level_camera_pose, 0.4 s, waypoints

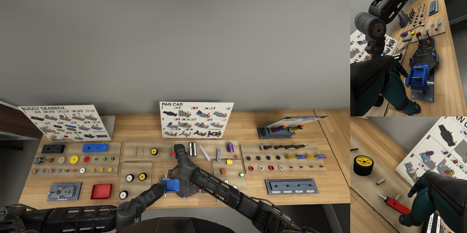R 17 844 77, 0 100 -1, -22 1 98, 30, tips 15 15 124, 15 78 125, 6 44 74, -10 40 66. L -94 776 -135, 0 100 0, -82 0 -58, 48, tips 15 -3 125, 15 -90 126, 6 -43 74, -10 -40 66. Base. Head 0 69. Camera 886, 0 93 36, 100 0 0
R504711269500600499478501598030t500500500i500500500m500500500r500500500 L477694216500600500418500442048t500500500i500500500m500500500r500500500 B500500500 E500500

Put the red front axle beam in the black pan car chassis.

R505712269500600499478501598029t500502500i500499500m500499500r500500499 L477694216500600500419500442049 E499500
